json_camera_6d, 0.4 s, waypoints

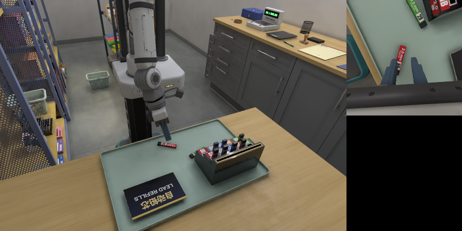R -22 72 783, 27 85 44, 15 42 -90, 26. Base. Camera 1460, 2 -79 -61
{"arm": {"position": [-0.022, 0.072, 0.783], "rotation": [0.950, -0.312, 0.016, 0.152, 0.417, -0.896], "gripper": 0.026}, "base": [0.000, 0.000, 0.000]}

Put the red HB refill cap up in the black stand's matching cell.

{"arm": {"position": [-0.041, 0.079, 0.794], "rotation": [0.883, -0.224, -0.412, -0.210, 0.596, -0.775], "gripper": 0.026}, "base": [0.000, 0.000, 0.000]}
